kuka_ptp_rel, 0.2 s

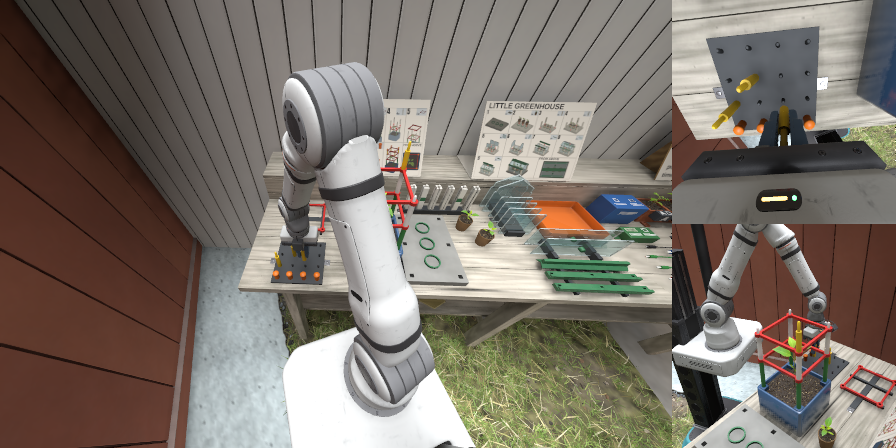R joints -14 24 127 0 29 34, 455 97 92, -1 0 -100, -35 -94 1, 14. Torso joints 465. Base. Head -18 48. Camera -1 126 735, 64 -21 -74, -31 -95 0

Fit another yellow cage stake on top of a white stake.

PTP_REL {A1 0.20, A2 -5.70, A3 -1.20, A4 0.05, A5 6.91, A6 -0.26}
GRIP(0.0)
